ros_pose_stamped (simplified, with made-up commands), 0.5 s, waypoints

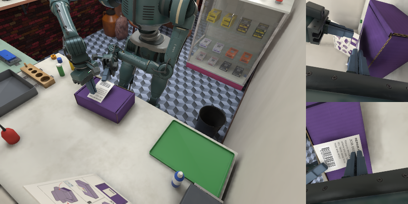R 539 18 916, 1 17 -98, 100 0 1, 3. L 443 4 899, 92 37 -12, -14 1 -99, 0. Base. Camera 949 467 1495, -62 -25 -74, -45 89 8
right_pose: {position: {x: 0.5394, y: 0.0178, z: 0.9155}, orientation: {x: -0.704, y: -0.705, z: -0.063, w: 0.059}}
right_gripper: {position: 0.0028}
left_pose: {position: {x: 0.4427, y: 0.0036, z: 0.8986}, orientation: {x: -0.608, y: 0.439, z: -0.355, w: 0.558}}
left_gripper: {position: 0.0003}
base: {forward: 0.0000, left: 0.0000, turn_left: 0.000}

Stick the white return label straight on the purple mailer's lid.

right_pose: {position: {x: 0.5400, y: 0.0248, z: 0.8834}, orientation: {x: -0.704, y: -0.705, z: -0.065, w: 0.059}}
right_gripper: {position: 0.0064}
left_pose: {position: {x: 0.4398, y: 0.0043, z: 0.8898}, orientation: {x: -0.603, y: 0.436, z: -0.363, w: 0.561}}
left_gripper: {position: 0.0000}
